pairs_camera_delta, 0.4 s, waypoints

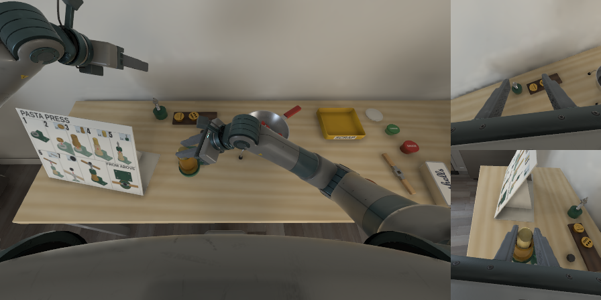R -143 -3 635, -73 16 66, 25 -84 48, 34. L -276 -251 555, 17 -25 95, 97 20 -12, 72. Base. Head 0 60. Camera 750, 0 -50 -87

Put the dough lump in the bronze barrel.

R: position x=+0 y=+10 z=+16 rotation rx=+0.1 ry=+0.0 rz=+0.0 grip=-1 | L: rotation rx=+0.0 ry=-0.1 rz=+0.0 | base forward=+0 left=+0 turn_left=+0.0 | head pan=+0.1 tilt=+0.0
